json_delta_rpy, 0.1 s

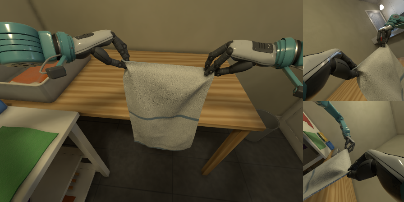R 525 -127 283, 31 54 -78, 6 81 59, 0, tips 16 39 125, 22 51 126, 5 50 125. L 527 121 295, 31 -52 -79, -67 47 -58, 0, tips 14 -39 125, 22 -50 126, 5 -53 126. Base. Head 6 46. Camera 182 8 496, 70 7 -72, 10 -99 0

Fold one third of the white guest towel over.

{"base": {"forward": 21.2, "left": 0.0, "turn_left": 0.0}}
